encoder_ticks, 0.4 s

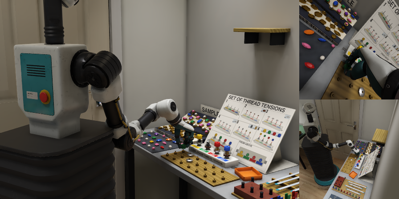R joints 27 -9 76 -27 -70 32, 585 -207 45, 0 0 -100, 88 -47 0, 18, tips 14 29 124, 24 61 126, 6 63 125, -10 42 56, -22 42 51. Torso joints 422. Base. Camera -954 -917 617, 85 49 -20, 50 -87 -1
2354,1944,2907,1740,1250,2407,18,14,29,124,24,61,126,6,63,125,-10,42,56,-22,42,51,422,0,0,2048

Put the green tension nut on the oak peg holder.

2356,1940,2896,1724,1250,2435,3,17,40,122,23,55,124,6,58,123,-10,43,56,-21,41,51,422,0,0,2048
